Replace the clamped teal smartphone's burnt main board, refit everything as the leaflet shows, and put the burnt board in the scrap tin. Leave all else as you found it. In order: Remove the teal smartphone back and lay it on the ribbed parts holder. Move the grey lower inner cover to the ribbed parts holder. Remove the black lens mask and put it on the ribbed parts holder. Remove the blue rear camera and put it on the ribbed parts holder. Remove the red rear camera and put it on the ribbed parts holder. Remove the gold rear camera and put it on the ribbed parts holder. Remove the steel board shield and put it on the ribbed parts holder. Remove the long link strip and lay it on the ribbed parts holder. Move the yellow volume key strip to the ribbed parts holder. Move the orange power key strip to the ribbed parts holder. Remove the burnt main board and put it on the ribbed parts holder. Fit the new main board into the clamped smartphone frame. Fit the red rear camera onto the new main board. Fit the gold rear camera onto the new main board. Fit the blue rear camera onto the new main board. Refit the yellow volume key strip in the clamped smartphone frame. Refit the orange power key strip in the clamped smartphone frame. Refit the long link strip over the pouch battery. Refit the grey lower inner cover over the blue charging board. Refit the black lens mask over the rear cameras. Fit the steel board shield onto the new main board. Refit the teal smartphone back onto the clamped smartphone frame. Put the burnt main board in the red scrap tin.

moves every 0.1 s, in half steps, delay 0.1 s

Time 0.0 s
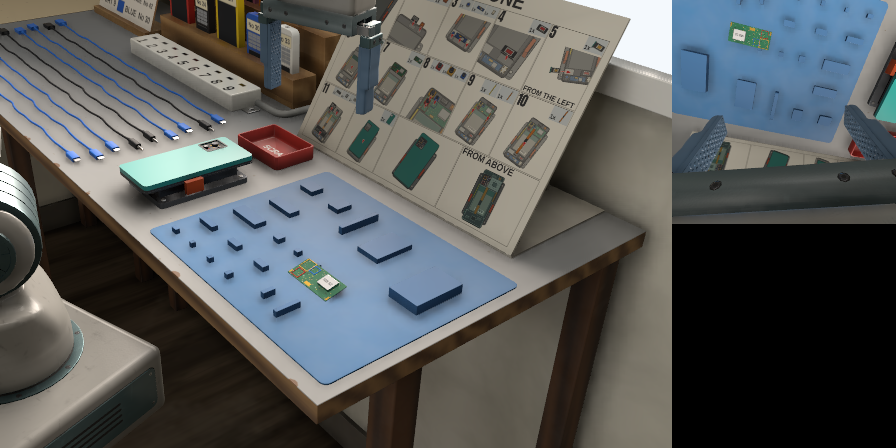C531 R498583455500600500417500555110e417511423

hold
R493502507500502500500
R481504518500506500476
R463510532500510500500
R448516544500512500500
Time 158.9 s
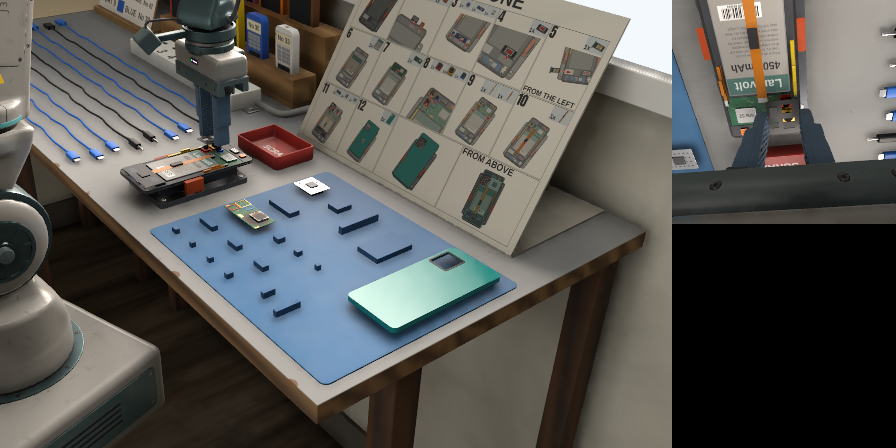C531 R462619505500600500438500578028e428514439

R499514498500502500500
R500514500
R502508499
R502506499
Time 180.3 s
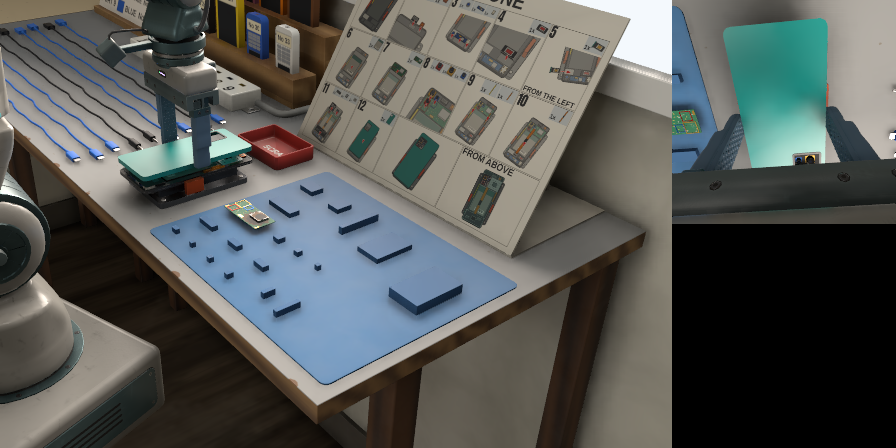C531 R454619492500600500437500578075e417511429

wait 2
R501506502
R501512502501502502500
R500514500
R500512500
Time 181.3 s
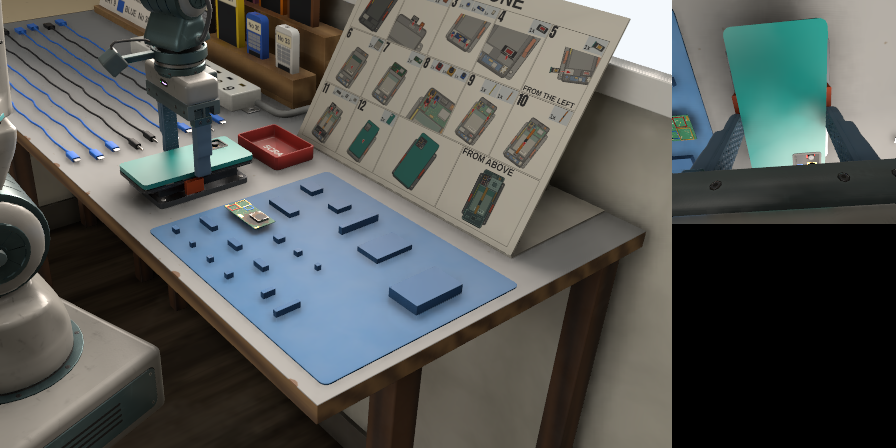C531 R454622492500600500438500579075e419512430

R500522500
hold
hold
R500508500
R500500500
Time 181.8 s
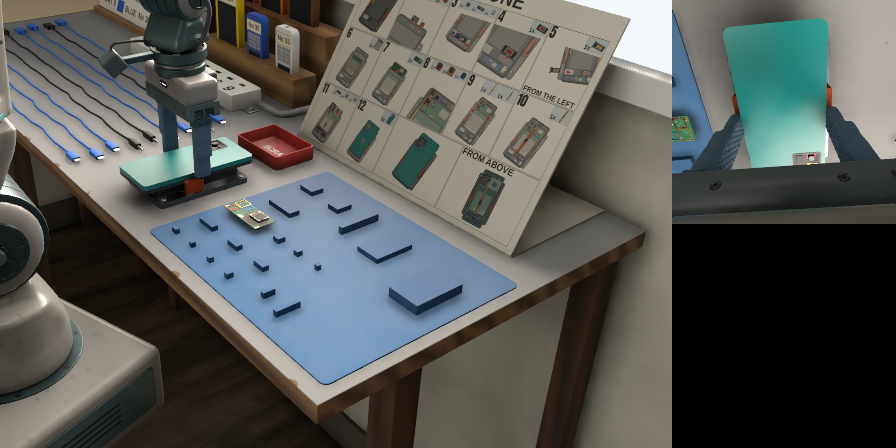C531 R454622492500600500438500579075e419511431

R500498500
hold
hold
R500498500500500500511
hold
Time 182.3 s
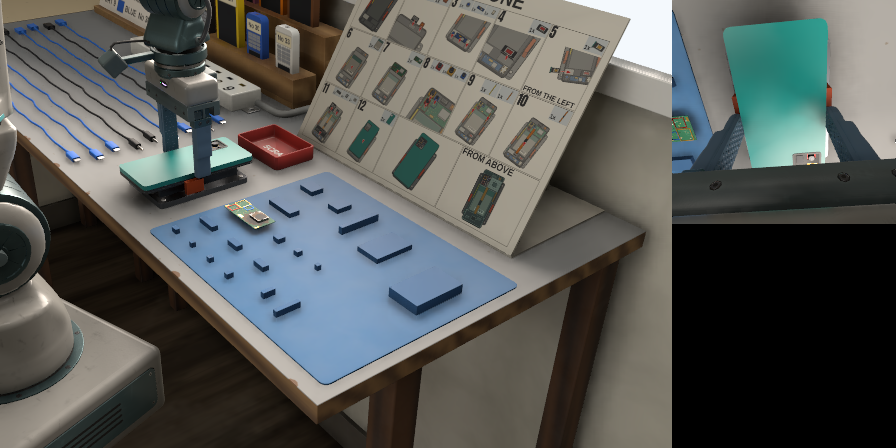C531 R454622492500600500438500579075e419512430

R500488500
R504480495
R529476468
R558480440500500500460
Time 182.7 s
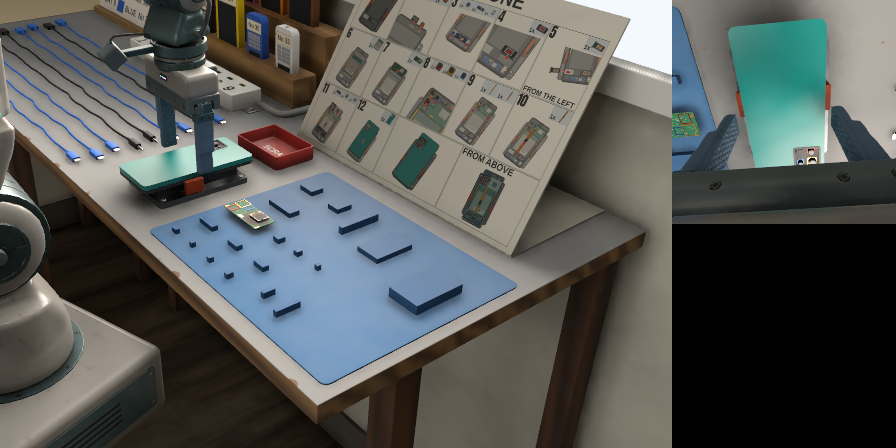C531 R455619491500600500438500579086e417511429

R575488421500500500460
R576498419500498500460
R575512421499500498477
R573524425499500498500
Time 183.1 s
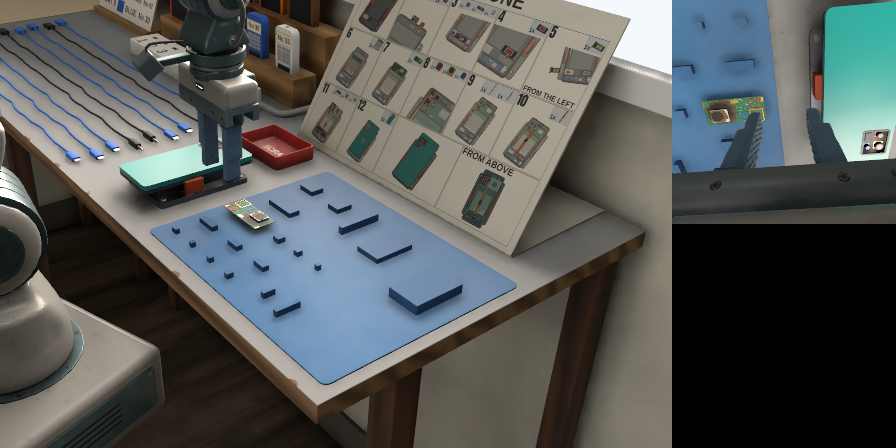C531 R470617476500600501438499578028e415511425

R558528440
R539526457
R517516479
R506506494
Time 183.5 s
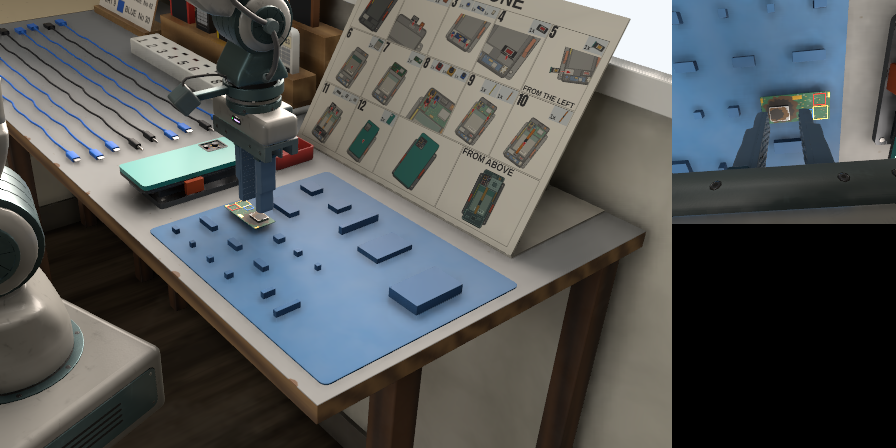C531 R480623465500600501438499578027e420511426

hold
hold
R500508500
R500516500498500501500
R500518500
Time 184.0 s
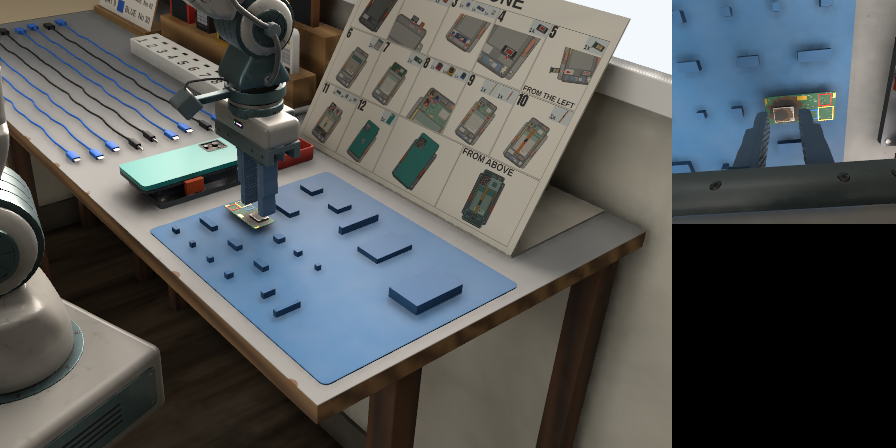C531 R480623464500600501438500578027e421511427

R501512502
R501506502
hold
hold
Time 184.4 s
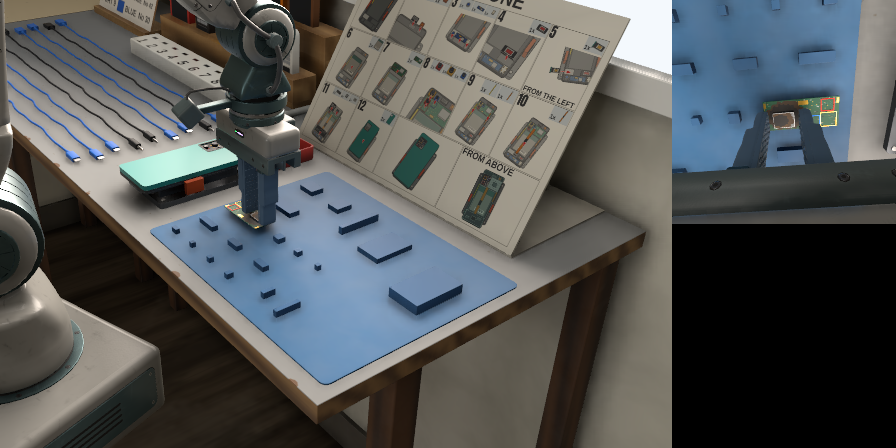C531 R481626465500600500438500578027e423512428

R499500498500500500494
hold
R500500500500500500479
hold
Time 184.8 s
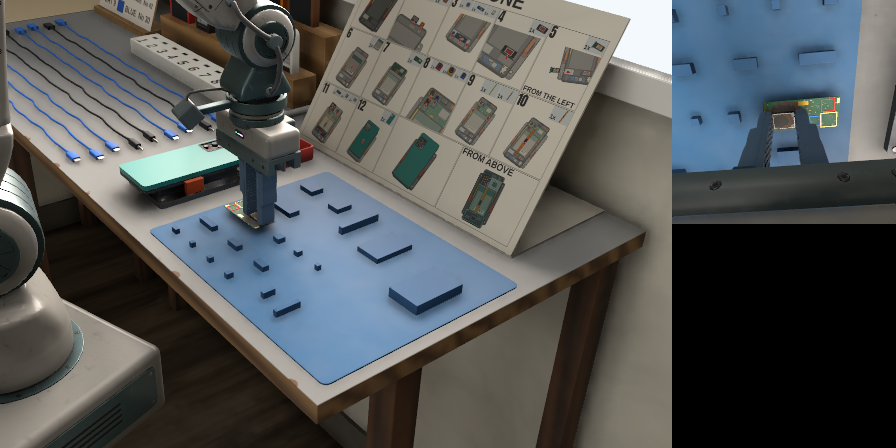C531 R480626464500600500438500578021e423512428

hold
hold
R500496500
R500490500
R500472500
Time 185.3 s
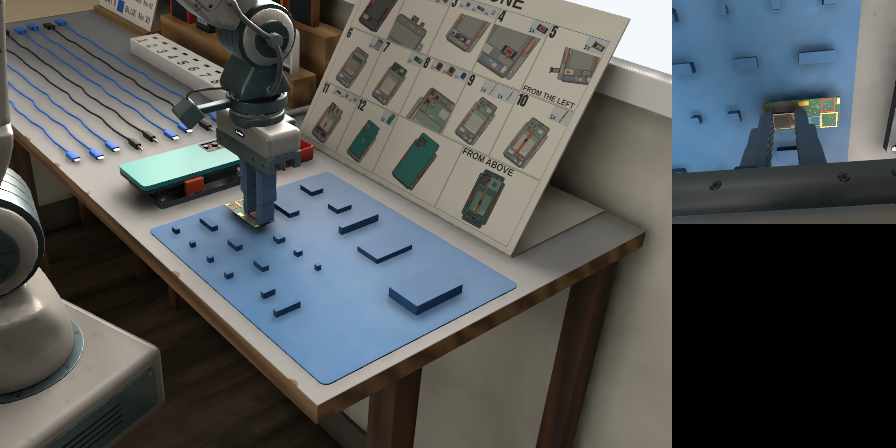C531 R481626465500600500438500578019e423512428

R499458503
R501448519
R502448539
R505452569
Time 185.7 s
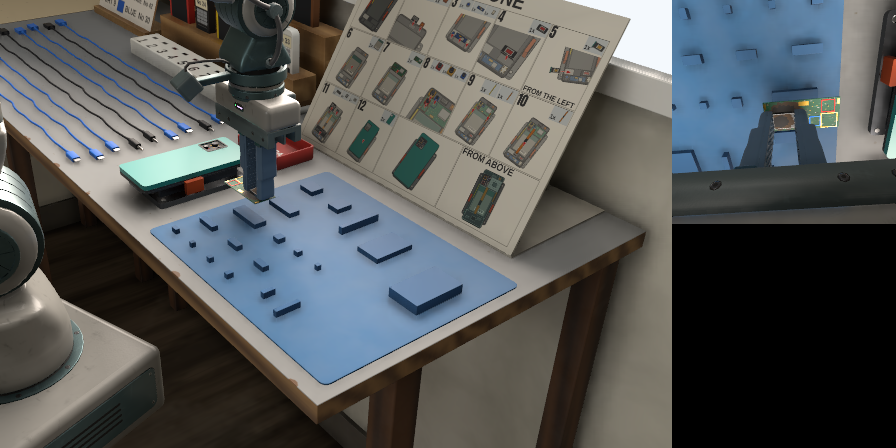C531 R481617467500600500438500578019e419511426

R505458590500498500500
R506474604
R506490607
R506502607
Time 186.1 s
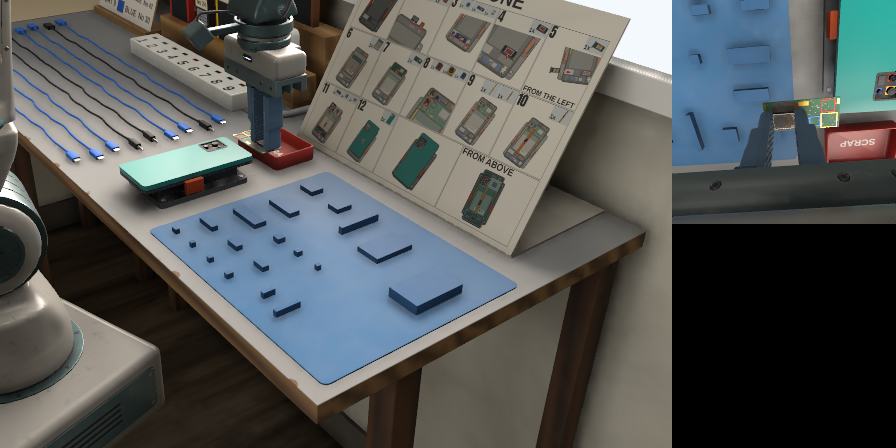C531 R482610485500600499437500578019e424512430

R506506607e561518546
R504514596
R505520580
R503520558
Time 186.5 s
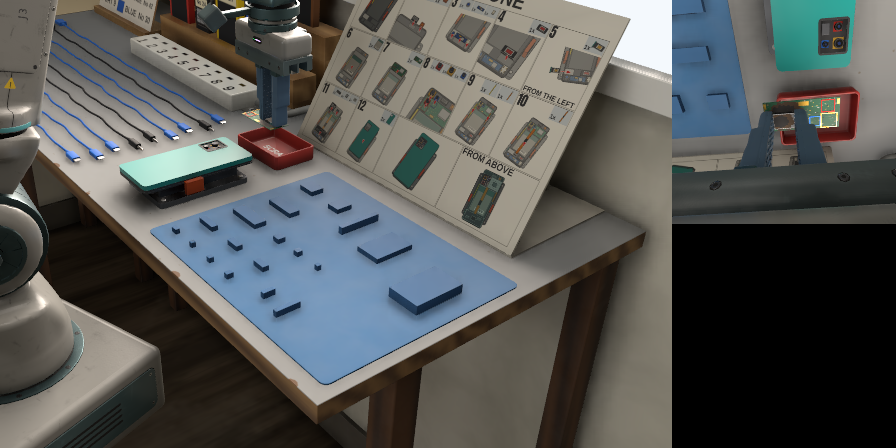C531 R483612506500600499437501578019e436515440

R503514537
R501508516
hold
R500500500
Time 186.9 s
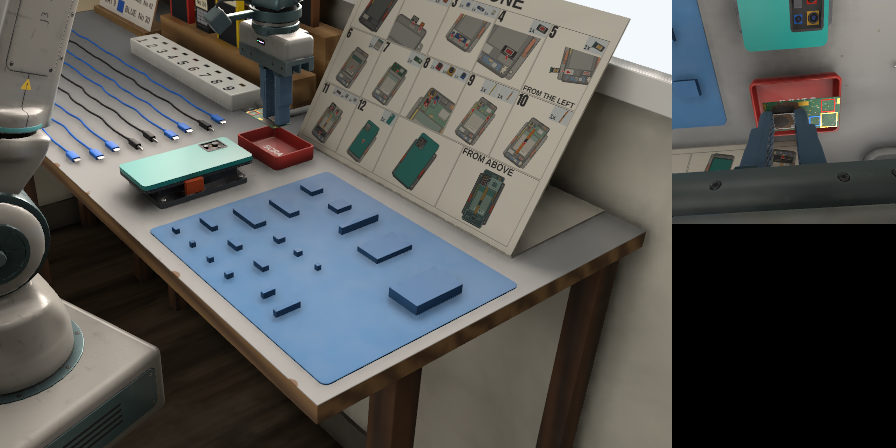C531 R483614513500600500437500578019e441518445

hold
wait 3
R507522503
R510546508
R510554508500502500500
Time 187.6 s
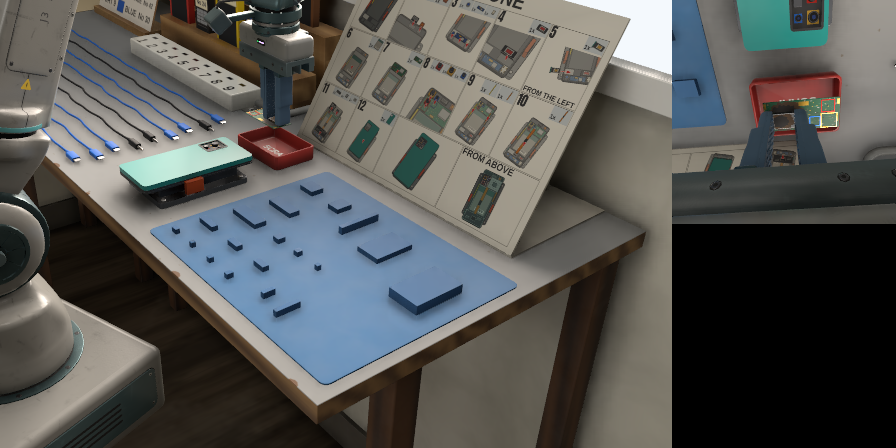C531 R484616513500600500437500578019e442518446

R504542502
R500530500
R500522500
R500516500
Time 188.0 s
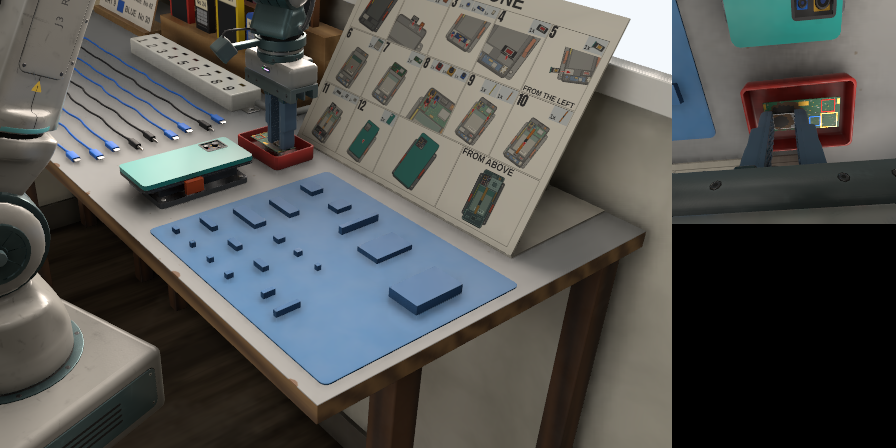C531 R485625514500600500438500578019e446521449

R500512500
R500508500
hold
hold
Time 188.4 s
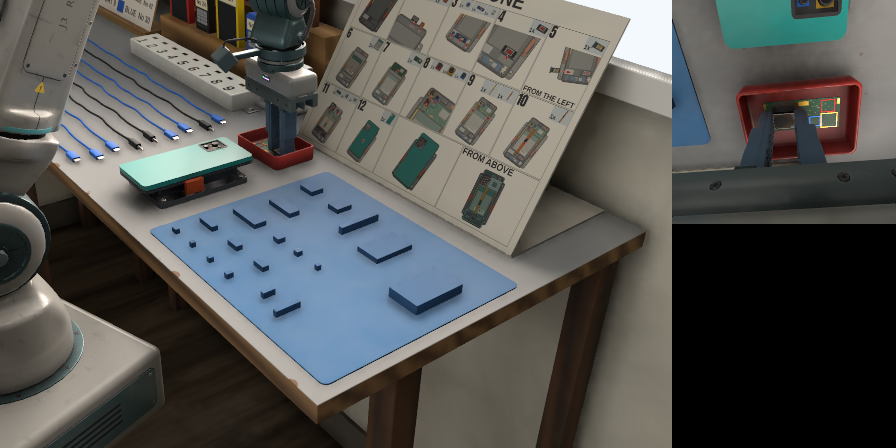C531 R485628514500600500438500578019e447522450

R500500500501500502510
R500500500500500500508
R500500500500500500500
hold
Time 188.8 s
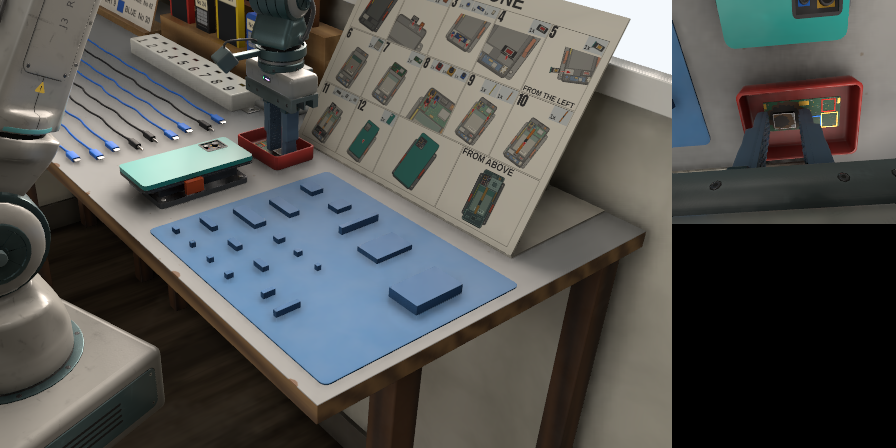C531 R485628514500600500438500578027e447522450

R500498500
R500488500
R500476500
R500460500
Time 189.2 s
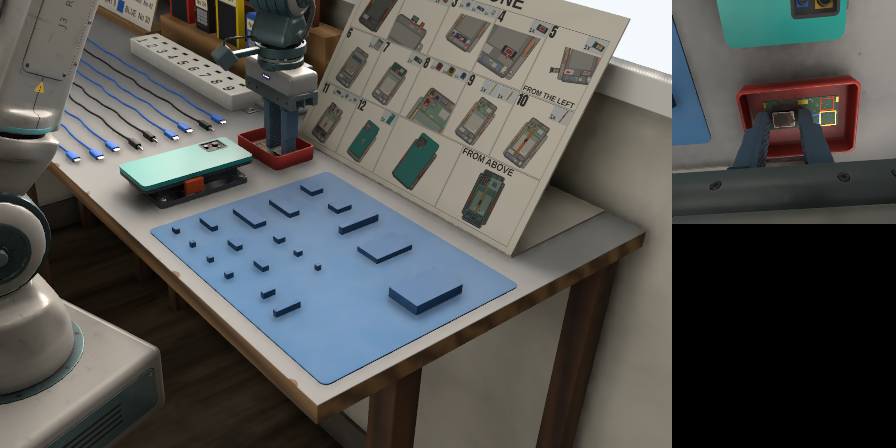C531 R485626514500600500438500578027e447521450

R499446498
R489428491
R475418481
R459414467
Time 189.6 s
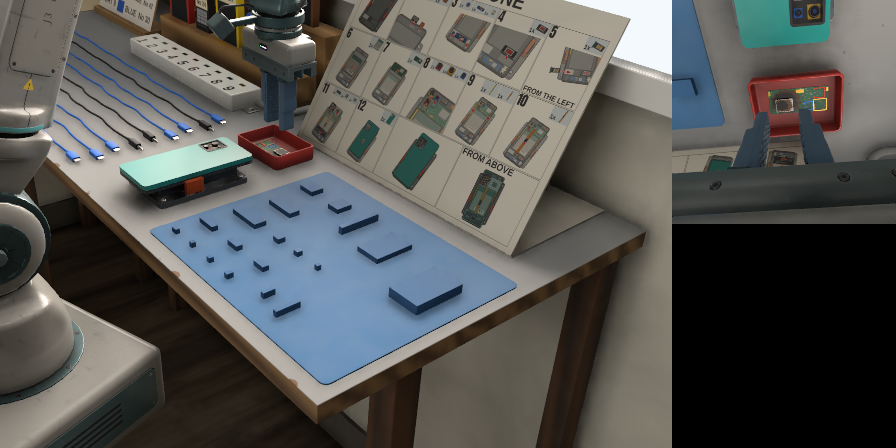C531 R484614513500600500438500578027e442519446

R452420460
R454440463
R465460473
R483482485
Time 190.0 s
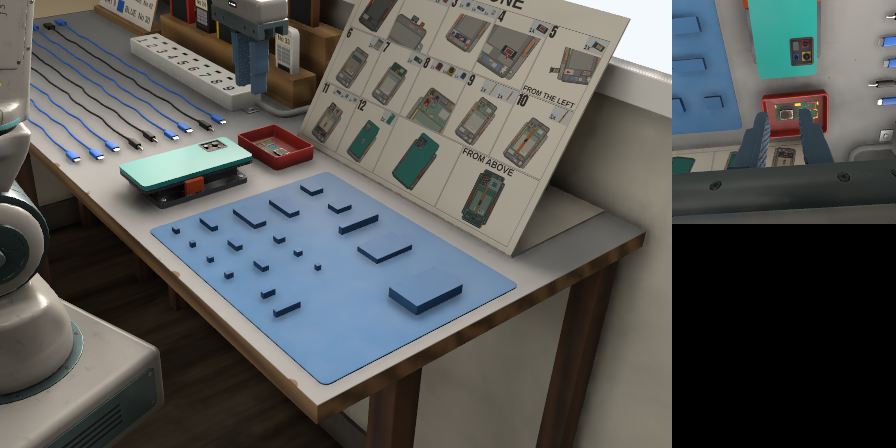C531 R474599506500600500438500578027e429514437

R494494494
hold
hold
hold
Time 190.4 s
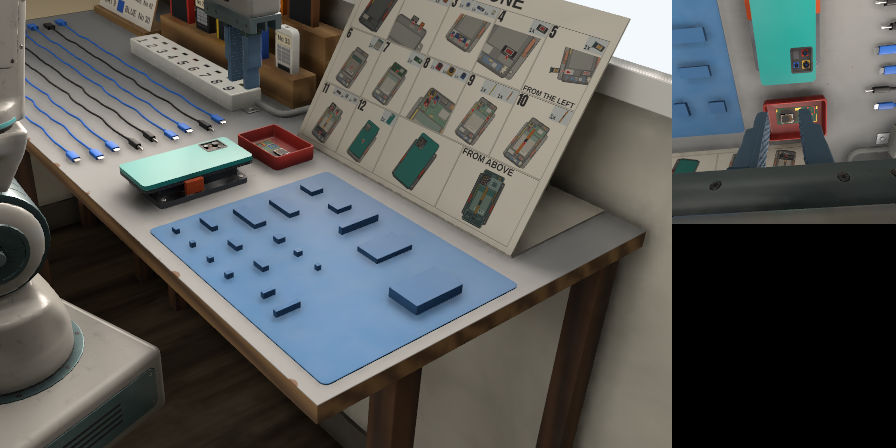C531 R473598505500600500438500578027e426513435

hold
hold
hold
hold
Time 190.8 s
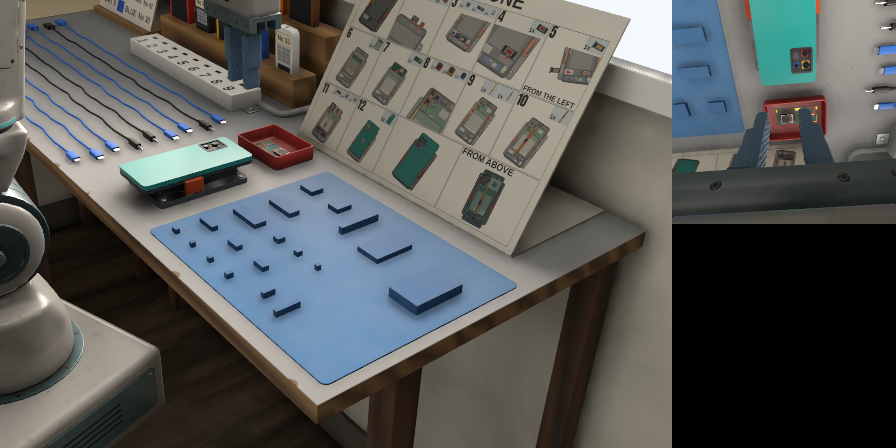C531 R473598505500600500438500578027e426513435

hold
hold
hold
hold
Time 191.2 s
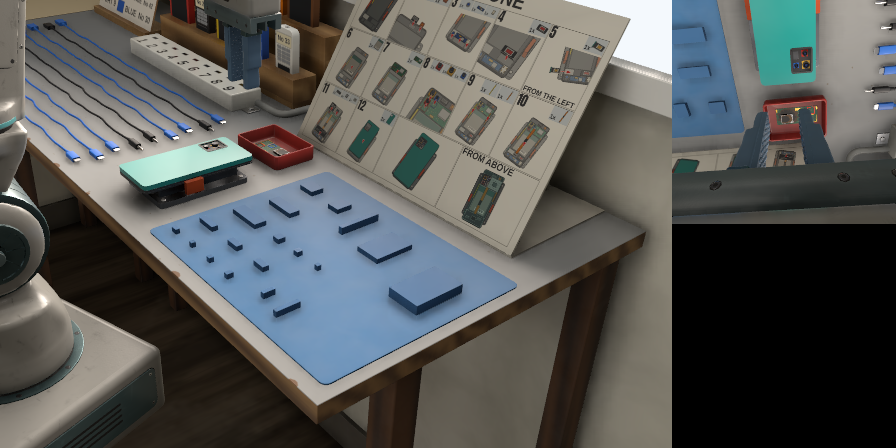C531 R473598505500600500438500578027e426513435

done
